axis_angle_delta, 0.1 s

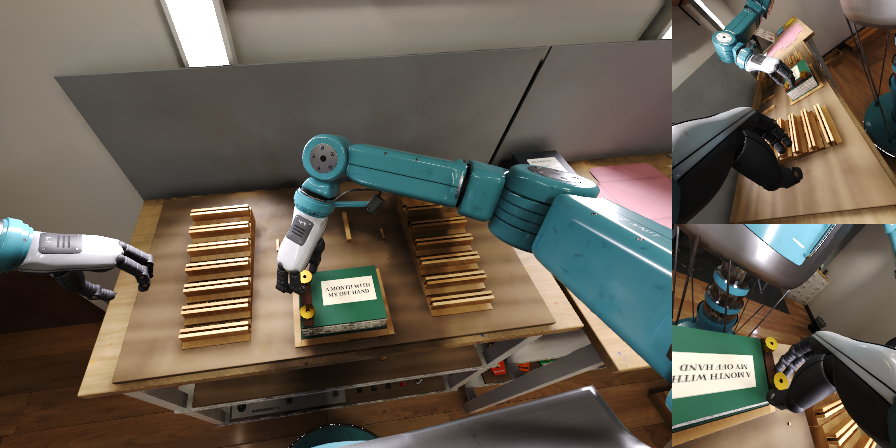R 404 -16 889, 0 0 -100, -68 73 0, 27, tips 15 26 124, 24 67 126, 7 68 125. L 413 264 944, 0 0 -100, -26 96 0, 33, tips 15 -23 124, 24 -71 125, 7 -70 126. Base. Head -12 52. Camera 133 -15 1382, 60 -13 -79, -20 -98 0

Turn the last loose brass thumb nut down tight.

right position: 0.0 0.0 0.0; rotation: 0.00 0.00 1.00 26.0; gripper: 2.7; thumb: 0.0 0.0 0.0; index: 0.0 0.0 0.0; middle: 0.0 0.0 0.0
left position: 0.0 0.0 0.0; rotation: -1.00 0.00 0.00 0.1; gripper: 3.3; thumb: 0.0 0.1 0.0; index: 0.0 0.0 0.0; middle: 0.0 0.0 0.0
base: 0.0 0.0 0.0
head: -0.1 0.0
